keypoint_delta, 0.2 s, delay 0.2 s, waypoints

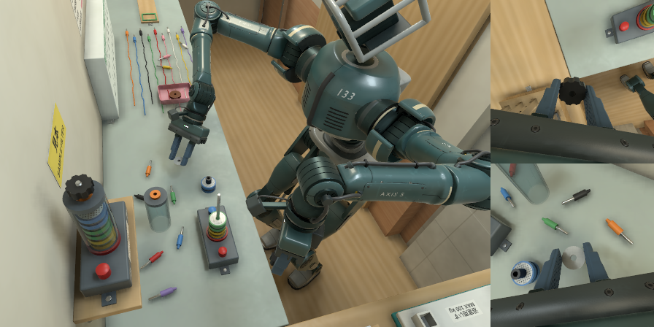R -135 780 700, -30 79 -53, -87 0 50, 33. L 121 600 296, -14 98 -14, 27 17 95, 35. Base. Camera 856, 7 74 66, 100 -9 0

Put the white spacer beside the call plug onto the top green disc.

R519426449526500499529501476 L500499499491495469510507536 B500500500
